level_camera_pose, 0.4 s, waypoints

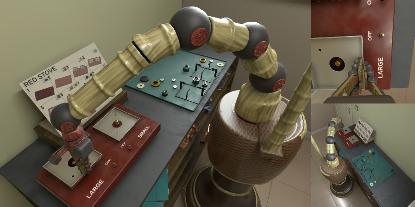R -267 695 413, -3 100 2, 85 4 -52, 2. Base. Camera 816, -1 67 74, 100 2 0
R433674353497600502585504448002 B500500500

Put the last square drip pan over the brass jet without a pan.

R433679353496600502585504448000
